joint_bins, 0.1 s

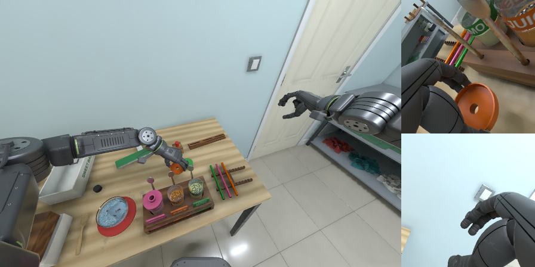R joints 128 84 -119 123 58 -37 58, 536 -293 340, 46 26 -85, 88 2 48, 36, tips 13 15 104, 20 64 105, 5 64 105, -8 34 55, -18 33 49. L joints 84 45 -107 95 122 -46 -71, 475 108 74, 4 -5 -100, 18 98 -4, 58, tips 13 -6 104, 20 -76 105, 5 -76 105, -8 -35 48, -18 -35 44. Torso joints 775. Base. Head 0 43. Camera 136 -1 600, 73 0 -68, 0 -100 0

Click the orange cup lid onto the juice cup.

126 129 126 127 145 139 118 120 128 128 128 128 128 128 128 128 128 128 128 128 128 128 128 128 131 135 132 131 132 119 137 128 128 128 128 128 128 129 128 129 127 127 127 128 128 127 129 128 128 128 128 128
